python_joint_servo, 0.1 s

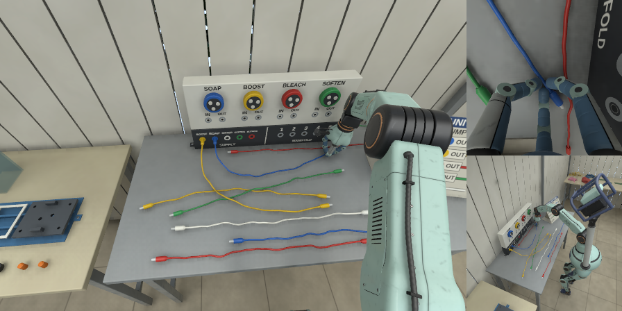R joints 24 56 59 8 55 11, 603 -263 16, 8 2 -100, 78 -62 5, 8, tips 0 -13 147, 11 6 147, -10 5 147. Torso joints 278. Base. Head -6 49. Camera 50 202 676, 66 -7 -75, -10 -99 0
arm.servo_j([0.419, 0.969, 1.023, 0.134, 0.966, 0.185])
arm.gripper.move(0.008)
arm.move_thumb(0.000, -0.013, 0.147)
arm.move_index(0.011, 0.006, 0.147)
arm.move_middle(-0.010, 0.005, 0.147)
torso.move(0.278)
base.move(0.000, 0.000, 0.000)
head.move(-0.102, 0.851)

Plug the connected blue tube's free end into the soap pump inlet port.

arm.servo_j([0.420, 0.979, 1.012, 0.136, 0.967, 0.183])
arm.gripper.move(0.000)
arm.move_thumb(0.000, -0.008, 0.146)
arm.move_index(0.005, 0.003, 0.146)
arm.move_middle(-0.005, 0.003, 0.147)
